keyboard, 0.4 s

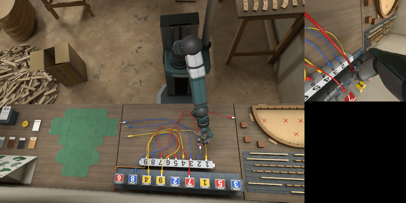R 128 1196 194, -47 58 -67, 86 46 -20, 0, tips 12 37 124, 16 59 126, 7 45 63. Base. Camera 1388, -13 92 37, 99 14 0

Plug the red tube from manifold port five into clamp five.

> d65 f20 s62 i1 q8 j4 x1
